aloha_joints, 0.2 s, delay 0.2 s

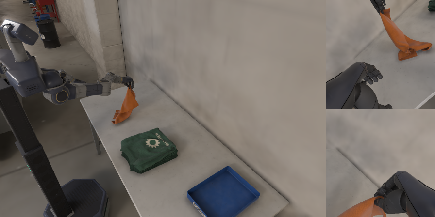R joints -7 71 -92 37 21 -47 81, 733 36 290, 34 -2 -94, 94 -5 34, 0, tips 15 41 125, 22 52 126, 2 49 125, -13 47 122, -28 49 109. L joints 88 69 -114 95 74 -29 -13, 455 336 224, 6 -3 -100, -92 38 -7, 63, tips 15 -8 124, 21 -86 125, 4 -86 125, -12 -87 122, -28 -88 109. Torso joints 801. Base. Camera -221 -1302 1231, 57 57 -59, 70 -71 -1
[1.535, 1.201, -1.992, 1.657, 1.292, -0.505, -0.219, 0.65, 0.015, -0.008, 0.124, 0.021, -0.086, 0.125, 0.004, -0.086, 0.125, -0.012, -0.087, 0.122, -0.028, -0.088, 0.109, -0.130, 1.247, -1.604, 0.642, 0.358, -0.822, 1.414, 0.00, 0.015, 0.041, 0.125, 0.022, 0.052, 0.126, 0.002, 0.049, 0.125, -0.013, 0.047, 0.122, -0.028, 0.049, 0.109, 0.801, 0.000, 0.000, 0.000]

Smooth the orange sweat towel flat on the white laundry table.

[1.527, 1.188, -1.993, 1.662, 1.227, -0.508, -0.161, 0.65, 0.015, -0.008, 0.124, 0.021, -0.086, 0.125, 0.004, -0.086, 0.125, -0.012, -0.087, 0.122, -0.028, -0.088, 0.109, -0.121, 1.250, -1.602, 0.656, 0.359, -0.829, 1.409, 0.00, 0.020, 0.077, 0.105, 0.018, 0.029, 0.115, 0.005, 0.039, 0.120, -0.013, 0.047, 0.122, -0.028, 0.049, 0.109, 0.801, 0.000, 0.000, 0.000]
